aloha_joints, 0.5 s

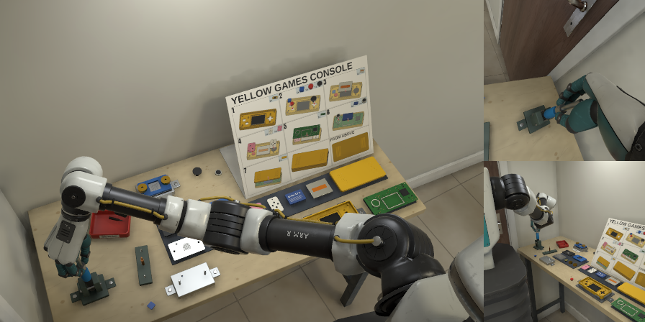R joints 49 33 57 58 -94 -65, 563 -430 942, 0 0 -100, 59 81 0, 9, tips 15 34 124, 23 58 125, 6 58 125, -10 43 56, -22 42 51. Torso joints 381. Base. Camera 361 111 1993, -16 -57 -80, -97 22 4
[0.848, 0.581, 0.990, 1.010, -1.639, -1.138, 0.10, 0.015, 0.034, 0.124, 0.023, 0.058, 0.125, 0.006, 0.058, 0.125, -0.010, 0.043, 0.056, -0.022, 0.042, 0.051, 0.381, 0.000, 0.000, 0.000]

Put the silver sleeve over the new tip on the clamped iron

[0.536, 0.589, 1.451, 0.730, -1.366, -0.264, 0.00, 0.016, 0.047, 0.120, 0.022, 0.050, 0.122, 0.006, 0.052, 0.123, -0.010, 0.043, 0.056, -0.022, 0.042, 0.051, 0.381, 0.000, 0.000, 0.000]
